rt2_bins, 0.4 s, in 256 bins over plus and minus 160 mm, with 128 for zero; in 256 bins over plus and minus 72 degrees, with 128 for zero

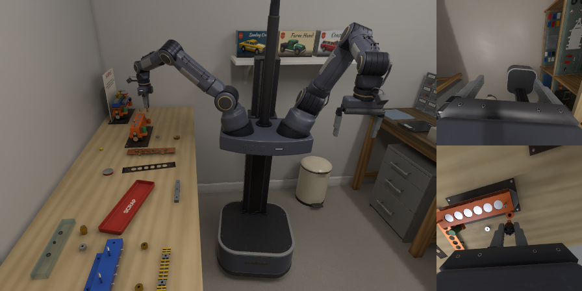R -153 -683 161, 0 1 -100, -100 0 0, 20. L 494 236 321, 0 0 -100, 0 -100 0, 110. Base. Camera 1326 -164 697, -88 -6 -47, -7 100 1

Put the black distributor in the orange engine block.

0 128 127 124 128 128 128 226 128 128 128 128 128 128 0 128 128 128
